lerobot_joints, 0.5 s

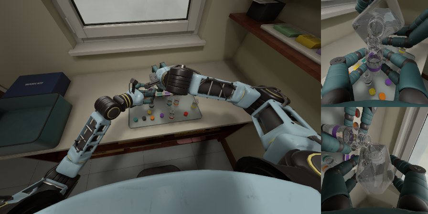R joints 64 38 -68 128 25 -87 60, 520 -64 261, 80 15 -58, 55 22 81, 50, tips 19 -33 131, 19 33 131, -19 33 131, -19 -33 131. L joints 13 23 -32 125 35 -51 86, 489 -14 206, 60 -71 -37, -76 -65 0, 23, tips 19 18 130, 19 -20 130, -19 -22 130, -19 21 131. Torso joints 695. Base. Head -8 56. Camera 124 -10 603, 55 -8 -83, -14 -99 0
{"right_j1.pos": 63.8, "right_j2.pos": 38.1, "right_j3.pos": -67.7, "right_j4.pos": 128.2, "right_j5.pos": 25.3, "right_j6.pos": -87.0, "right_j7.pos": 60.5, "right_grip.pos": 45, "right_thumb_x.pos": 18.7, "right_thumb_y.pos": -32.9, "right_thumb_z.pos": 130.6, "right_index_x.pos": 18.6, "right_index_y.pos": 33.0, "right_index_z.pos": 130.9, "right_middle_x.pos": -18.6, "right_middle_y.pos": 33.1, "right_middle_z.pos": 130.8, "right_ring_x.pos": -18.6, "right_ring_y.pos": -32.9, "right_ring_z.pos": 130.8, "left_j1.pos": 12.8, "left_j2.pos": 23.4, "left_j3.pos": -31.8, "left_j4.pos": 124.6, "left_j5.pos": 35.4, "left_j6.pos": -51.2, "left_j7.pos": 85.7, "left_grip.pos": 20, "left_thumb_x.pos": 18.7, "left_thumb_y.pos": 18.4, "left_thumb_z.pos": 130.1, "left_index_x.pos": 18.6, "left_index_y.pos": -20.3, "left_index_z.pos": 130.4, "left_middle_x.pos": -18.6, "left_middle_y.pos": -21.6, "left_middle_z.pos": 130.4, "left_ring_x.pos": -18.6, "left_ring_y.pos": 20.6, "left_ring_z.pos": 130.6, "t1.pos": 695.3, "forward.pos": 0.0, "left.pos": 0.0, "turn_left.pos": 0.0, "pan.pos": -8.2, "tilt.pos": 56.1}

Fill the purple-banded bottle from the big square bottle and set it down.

{"right_j1.pos": 63.8, "right_j2.pos": 38.2, "right_j3.pos": -67.8, "right_j4.pos": 128.3, "right_j5.pos": 24.9, "right_j6.pos": -86.9, "right_j7.pos": 60.5, "right_grip.pos": 32, "right_thumb_x.pos": 18.6, "right_thumb_y.pos": -14.0, "right_thumb_z.pos": 126.6, "right_index_x.pos": 18.6, "right_index_y.pos": 5.9, "right_index_z.pos": 123.1, "right_middle_x.pos": -18.6, "right_middle_y.pos": 5.1, "right_middle_z.pos": 122.8, "right_ring_x.pos": -18.6, "right_ring_y.pos": -4.9, "right_ring_z.pos": 122.7, "left_j1.pos": 12.8, "left_j2.pos": 23.4, "left_j3.pos": -31.8, "left_j4.pos": 124.7, "left_j5.pos": 35.4, "left_j6.pos": -51.2, "left_j7.pos": 85.7, "left_grip.pos": 7, "left_thumb_x.pos": 18.7, "left_thumb_y.pos": 2.8, "left_thumb_z.pos": 124.2, "left_index_x.pos": 18.6, "left_index_y.pos": 4.2, "left_index_z.pos": 119.3, "left_middle_x.pos": -18.6, "left_middle_y.pos": 3.7, "left_middle_z.pos": 119.2, "left_ring_x.pos": -18.6, "left_ring_y.pos": -4.4, "left_ring_z.pos": 120.4, "t1.pos": 695.5, "forward.pos": 0.0, "left.pos": 0.0, "turn_left.pos": 0.0, "pan.pos": -8.3, "tilt.pos": 56.1}
